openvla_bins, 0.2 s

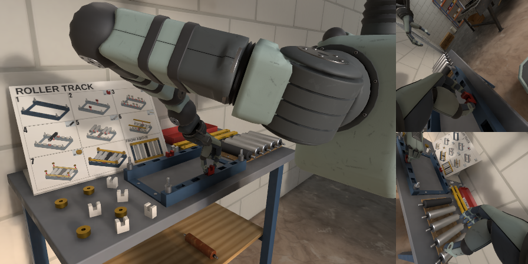R 292 -90 965, -3 96 28, -93 -12 34, 59, tips 13 4 104, 18 76 105, 3 75 105, -10 76 102. L 36 100 769, -2 95 31, -71 21 -68, 13, tips 13 -21 104, 13 -55 105, 6 -37 55, -9 -36 49. Base. Camera 375, 2 -96 -29

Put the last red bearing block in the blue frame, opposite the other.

128 128 128 128 128 128 189 128 128 128 128 128 128 128 128 128 128 128 128 128 128 128 128 128 128 0 127 129 128 127 127 128 128 128 129 128 128 129 128 128 128
